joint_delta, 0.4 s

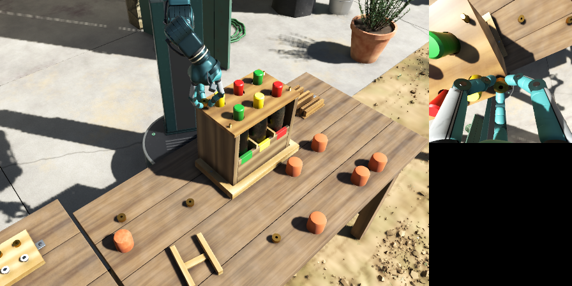R joints 8 44 75 38 -101 122, 614 -12 300, 0 -1 -100, -45 -89 1, 21, tips 0 -18 151, 16 9 151, -17 10 151. Torso joints 744. Base. Camera 1495 -174 1037, -68 15 -72, 22 98 0

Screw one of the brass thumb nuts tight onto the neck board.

R499496494498509494485t499509496i484492492m516487491 B500500500
